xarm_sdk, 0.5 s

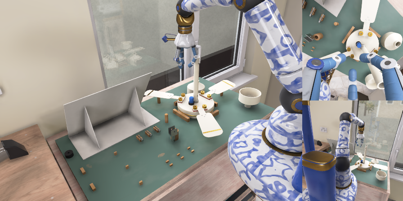R 558 13 316, 4 -1 -100, 11 -99 2, 33, tips 0 -24 147, 21 12 146, -21 12 146. Base. Camera -175 692 733, 72 -47 -52, -58 -81 -8
arm.set_servo_cartesian([557.7, 13.3, 316.5, 179.1, -2.0, 6.2])
arm.set_gripper_position(195)
arm.move_thumb(0.0, -23.8, 146.5)
arm.move_index(21.3, 12.4, 146.4)
arm.move_middle(-21.1, 12.4, 146.3)
base.move(0.0, 0.0, 0.0)

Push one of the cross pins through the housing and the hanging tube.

arm.set_servo_cartesian([546.5, 82.8, 251.8, 178.4, -2.8, 25.6])
arm.set_gripper_position(197)
arm.move_thumb(0.0, -24.1, 146.6)
arm.move_index(20.7, 11.6, 146.5)
arm.move_middle(-20.9, 11.9, 146.6)
base.move(0.0, 0.1, 0.0)
